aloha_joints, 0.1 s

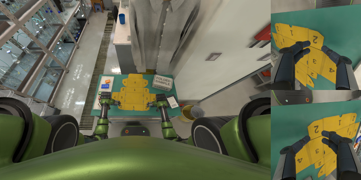R joints -3 -13 98 -9 -86 -83, 370 -152 52, 2 51 -86, 4 86 51, 30, tips 0 -24 146, 12 23 147, -12 23 147. L joints 4 -10 95 -9 -84 -96, 385 188 51, -2 -51 -86, 4 86 -51, 29, tips 0 24 145, 12 -23 146, -12 -23 146. Torso joints 841. Base. Head 0 63. Camera 95 0 967, 45 0 -89, 0 -100 0
[0.068, -0.182, 1.664, -0.160, -1.462, -1.668, 0.23, 0.000, 0.024, 0.145, 0.012, -0.023, 0.146, -0.012, -0.023, 0.146, -0.053, -0.233, 1.712, -0.159, -1.498, -1.456, 0.24, 0.000, -0.024, 0.146, 0.012, 0.023, 0.147, -0.012, 0.023, 0.147, 0.841, 0.000, 0.000, 0.000, 0.001, 1.101]

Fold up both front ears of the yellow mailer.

[0.055, -0.173, 1.610, -0.161, -1.419, -1.648, 0.24, 0.000, 0.024, 0.146, 0.012, -0.023, 0.146, -0.012, -0.023, 0.146, -0.067, -0.223, 1.657, -0.160, -1.456, -1.436, 0.24, 0.000, -0.024, 0.146, 0.012, 0.023, 0.146, -0.012, 0.023, 0.146, 0.841, 0.000, 0.000, 0.000, 0.002, 1.101]
